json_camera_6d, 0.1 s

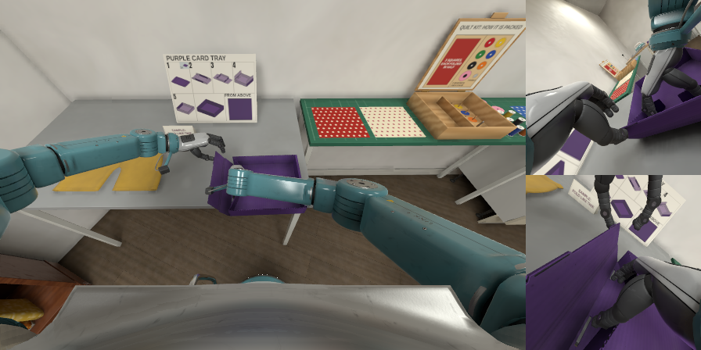R -105 42 681, -13 56 81, -4 -82 57, 80, tips 16 1 125, 21 93 126, 4 99 124. L -171 -79 649, 44 33 83, -79 58 19, 36, tips 15 -21 124, 21 -72 125, 4 -72 125. Base. Head 0 55. Camera 600, 0 -57 -82
{"right": {"position": [-0.105, 0.042, 0.681], "rotation": [-0.990, -0.043, -0.132, -0.039, -0.824, 0.565], "gripper": 0.080, "thumb": [0.016, 0.001, 0.125], "index": [0.021, 0.093, 0.126], "middle": [0.004, 0.099, 0.124]}, "left": {"position": [-0.171, -0.079, 0.649], "rotation": [0.419, 0.747, -0.517, -0.794, 0.577, 0.191], "gripper": 0.036, "thumb": [0.015, -0.021, 0.124], "index": [0.021, -0.072, 0.125], "middle": [0.004, -0.072, 0.125]}, "base": [0.000, 0.000, 0.000], "head": [0.000, 0.961]}

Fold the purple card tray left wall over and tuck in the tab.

{"right": {"position": [-0.104, 0.049, 0.688], "rotation": [-0.990, -0.048, -0.131, -0.039, -0.806, 0.591], "gripper": 0.081, "thumb": [0.015, 0.000, 0.124], "index": [0.021, 0.095, 0.125], "middle": [0.004, 0.097, 0.126]}, "left": {"position": [-0.193, -0.068, 0.645], "rotation": [0.371, 0.763, -0.530, -0.790, 0.559, 0.253], "gripper": 0.037, "thumb": [0.016, -0.019, 0.124], "index": [0.021, -0.073, 0.125], "middle": [0.004, -0.072, 0.125]}, "base": [0.000, 0.000, 0.000], "head": [-0.001, 0.961]}
